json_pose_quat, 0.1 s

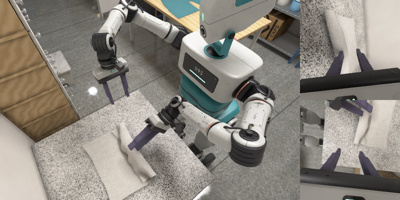R 488 -123 172, 0 21 -98, 100 -1 0, 65. L 535 72 71, 85 -1 -53, 53 -1 85, 45. Base. Camera 660 368 817, -34 -50 -80, -82 57 0
{"right": {"position": [0.488, -0.123, 0.172], "rotation": [0.074, -0.706, -0.700, -0.073], "gripper": 0.065}, "left": {"position": [0.535, 0.072, 0.071], "rotation": [0.344, 0.622, 0.614, 0.342], "gripper": 0.045}, "base": [0.000, 0.000, 0.000]}

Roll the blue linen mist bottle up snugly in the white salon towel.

{"left": {"position": [0.557, 0.072, 0.075], "rotation": [0.345, 0.622, 0.614, 0.342]}}
